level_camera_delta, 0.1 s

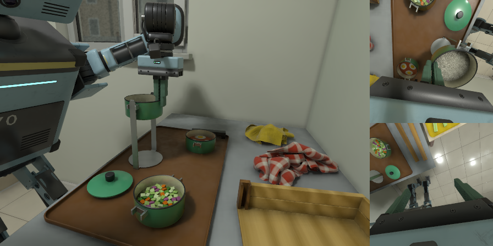R -317 -19 162, 0 100 0, -44 0 -90, 110. L -63 127 541, -1 100 0, -96 -1 27, 4. Base. Camera 324, 1 33 94, 100 -3 0

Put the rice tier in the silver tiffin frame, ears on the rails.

R500500500 L499537500500500500496 B500500500
